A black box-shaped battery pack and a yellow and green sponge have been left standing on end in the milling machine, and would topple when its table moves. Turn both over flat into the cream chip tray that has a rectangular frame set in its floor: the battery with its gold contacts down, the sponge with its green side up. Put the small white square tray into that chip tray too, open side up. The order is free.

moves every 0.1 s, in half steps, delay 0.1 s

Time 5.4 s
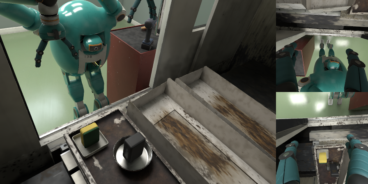C540 R430601411500600500578500563126t500425646i512574647m488574647e362554436 L513571476500600500422500437126t500575645i512426647m488426647e455548506

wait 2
R500498500
R498496499498498499500
R496496499498496499500
R496494499497494498500
R494492498497492498500e491492508
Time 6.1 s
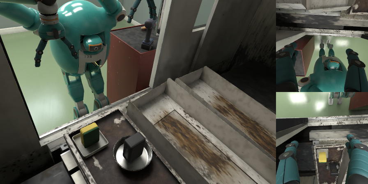C540 R430600410501600499576500565126t500425646i512574647m488574647e360554437 L513571476500600500422500437126t500575645i512426647m488426647e455548506

R493490500497492498500e491490511
R491488498494490498500e489492511
R490488497494490498500e485496509
R490484497495488496500e483494512
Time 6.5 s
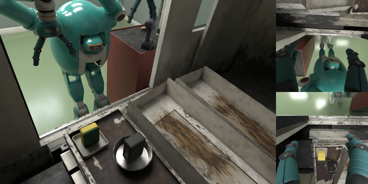C540 R428598410503600496572501570126t500425646i512574647m488574647e358553439 L513571476500600500422500437126t500575645i512426647m488426647e455548506

R488484499494486495500e482492514
R486486499492484497500e480496513
R486482499492482497500e477496513
R486484499494482495500e477498513
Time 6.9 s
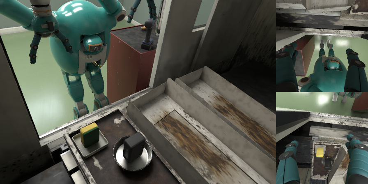C540 R426595409506599492564502577126t500425646i512574647m488574647e354552442 L513571476500600500422500437126t500575645i512426647m488426647e455548506

R486482499492480494500e473498515
R483484499491480495500e473500515
R483484499489478494500e472502516
R484486501490476493500e471504515
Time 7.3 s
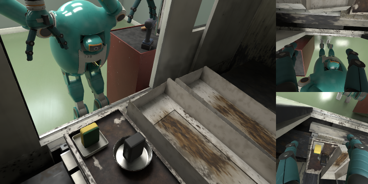C540 R422591409512598487552505585126t500425646i512574647m488574647e348551445 L513571476500600500422500437126t500575645i512426647m488426647e455548506

R484486501490474493500e470506512
R486484502489474494500e472506514
R488488503489472494500e473510512
R489490504489470494500e473514509
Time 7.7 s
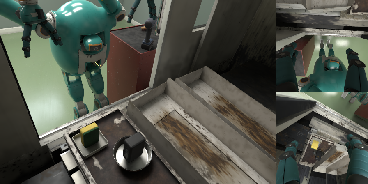C540 R420588409520596482535510593126t500425646i512574647m488574647e341553448 L513571476500600500422500437126t500575645i512426647m488426647e455548506

R492490504489470494500e471514508
R492492507488468493500e474516508
R495494506488466493500e472520506
R498496509488464493500e476522502
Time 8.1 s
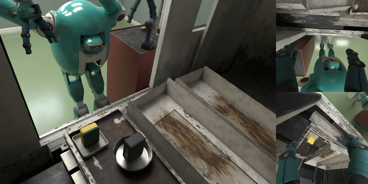C540 R418586411530593480512517598126t500425646i512574647m488574647e335557449 L513571476500600500422500437126t500575645i512426647m488426647e455548506

R503494510488464493500e479520501
R506496512485462493500e481522498
R509498515485462493500e484524495
R512496517483460492500e486524495
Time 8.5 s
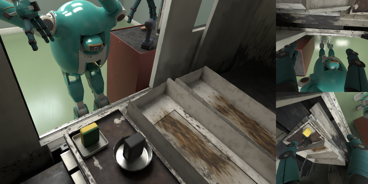C540 R419585413540589480486527595126t500425646i512574647m488574647e331562449 L513571476500600500422500437126t500575645i512426647m488426647e455548507

R514498518483460492500
R520498520482458494500
R523496523481458495500e497520485
R523496525481458495500e499522482
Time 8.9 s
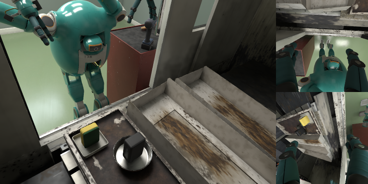C540 R423584417550585483460540582126t500425646i512574647m488574647e329567447 L513570476500600500422500437126t500575645i512426647m488426647e455548507

R525496527479456494500e501520483
R527496531479456494500e502518484
R528494532476458495500e507512485
R529496535475458496500e508510483
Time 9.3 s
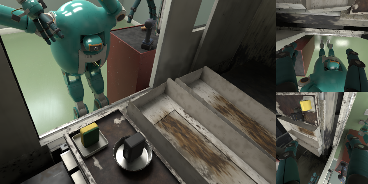C540 R429583423558580487439554558126t500425646i512574647m488574647e330570443 L513571476500600500422500437126t500575645i512426647m488426647e455548506

R528494536475458496500e509508485
R526494538475458496500
R525496539477458497500
R525492539475460496500
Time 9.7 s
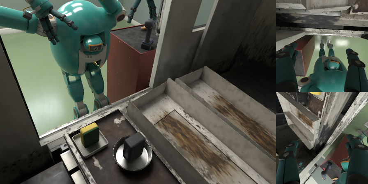C540 R435582431564577492427563526126t500425646i512574647m488574647e332572440 L513571476500600500422500437126t500575645i512426647m488426647e455548506

R525494539475462496500e513498490
R522494540474462498500e513494493
R520496540474462498500e512492494
R518498542476464499500e512492494
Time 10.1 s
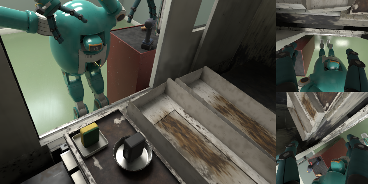C540 R440580440567574496426566492126t500425646i512574647m488574647e335571438 L513570476500600500422500437126t500575645i512426647m488426647e455548506

R517498541476468499500e512490494
R515496537477470497500e511488496
R512498534478470499500e510488497
R510500533477472500500e508488499
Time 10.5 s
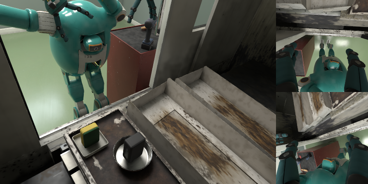C540 R444580448568573499432563463126t500425646i512574647m488574647e337568437 L513570476500600500422500437126t500575645i512426647m488426647e454547507

R508500532478474499500e508490499
R505500529480476500500e507490500
R505500526482478501500e507486500
R505502526483480499500e506488502
